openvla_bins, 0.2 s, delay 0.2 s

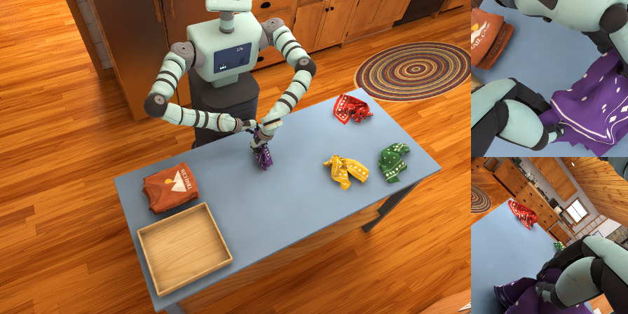R 94 -117 1468, 38 45 81, 90 -39 -21, 0, tips 13 33 103, 18 46 104, 4 47 105. L 118 -33 1410, 37 45 81, 90 -38 -20, 1, tips 14 -34 103, 17 -47 105, 3 -47 104. Base. Camera 2098, 3 -57 -82

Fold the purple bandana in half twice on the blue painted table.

118 132 133 127 129 127 0 128 128 128 128 128 128 128 128 128 117 133 133 128 129 127 0 128 128 128 128 128 128 128 128 128 128 128 128
